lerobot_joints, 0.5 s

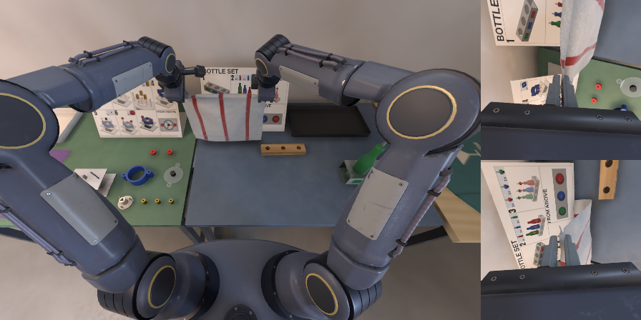R joints -21 32 5 79 -42 53 -49, 610 -78 324, 53 0 -85, -85 1 -53, 10. L joints -9 25 3 83 -34 47 -67, 612 195 321, 53 0 -84, -84 0 -53, 3. Torso joints 571. Base. Head 0 55. Camera 45 0 733, 57 0 -82, 0 -100 0
{"right_j1.pos": -21.0, "right_j2.pos": 32.1, "right_j3.pos": 5.4, "right_j4.pos": 78.9, "right_j5.pos": -42.2, "right_j6.pos": 52.6, "right_j7.pos": -49.0, "right_grip.pos": 9, "left_j1.pos": -8.7, "left_j2.pos": 24.6, "left_j3.pos": 3.3, "left_j4.pos": 82.8, "left_j5.pos": -33.8, "left_j6.pos": 47.1, "left_j7.pos": -66.8, "left_grip.pos": 2, "t1.pos": 570.6, "forward.pos": 0.0, "left.pos": 0.0, "turn_left.pos": 0.0, "pan.pos": -0.1, "tilt.pos": 55.1}

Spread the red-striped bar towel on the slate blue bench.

{"right_j1.pos": -20.1, "right_j2.pos": 28.3, "right_j3.pos": 6.5, "right_j4.pos": 96.8, "right_j5.pos": -37.2, "right_j6.pos": 52.3, "right_j7.pos": -44.8, "right_grip.pos": 5, "left_j1.pos": -7.5, "left_j2.pos": 20.3, "left_j3.pos": 2.8, "left_j4.pos": 100.2, "left_j5.pos": -31.5, "left_j6.pos": 48.5, "left_j7.pos": -64.4, "left_grip.pos": 0, "t1.pos": 570.6, "forward.pos": 0.0, "left.pos": 0.0, "turn_left.pos": 0.0, "pan.pos": 0.1, "tilt.pos": 55.0}
